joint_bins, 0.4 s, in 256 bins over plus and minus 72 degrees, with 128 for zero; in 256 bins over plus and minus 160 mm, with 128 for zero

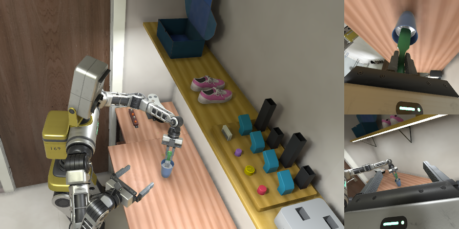R joints 11 54 62 119 -58 88 -13, 300 -360 1300, 68 73 -7, 73 -68 2, 110. L joints 66 27 -66 78 -88 81 120, 494 53 933, -12 -49 -87, 97 -24 0, 17. Torso joints 438. Base. Camera 226 -1117 2315, 15 73 -66, 99 -8 14

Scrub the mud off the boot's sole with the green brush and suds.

128 128 128 128 128 128 128 255 137 134 129 137 130 139 135 0 128 128 128 128
